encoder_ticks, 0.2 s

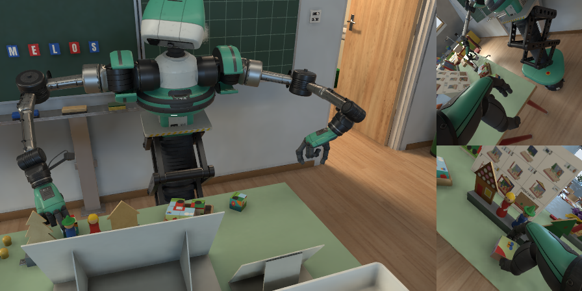R joints 102 94 -117 101 107 -33 -21, 448 -433 43, -4 15 -99, 96 28 0, 41, tips 15 19 124, 24 74 125, 7 75 125, -10 40 62, -21 40 56. L joints 73 71 -62 76 117 -101 -104, 446 405 142, 0 -1 -100, 36 93 0, 55, tips 15 -12 124, 24 -82 125, 6 -82 125, -10 -40 66, -22 -39 60. Torso joints 221. Camera 1440 -246 772, -85 26 -45, 28 96 1
3211,3123,716,3197,3270,1674,1812,41,15,19,124,24,74,125,7,75,125,-10,40,62,-21,40,56,2874,2854,1340,2918,3383,898,865,55,15,-12,124,24,-82,125,6,-82,125,-10,-40,66,-22,-39,60,221

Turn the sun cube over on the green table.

3200,3155,755,3277,3046,1666,1970,26,16,31,123,23,68,124,7,69,124,-10,40,59,-20,40,55,2874,2854,1340,2917,3383,898,864,55,15,-12,124,24,-82,125,6,-82,125,-10,-40,66,-21,-39,59,221
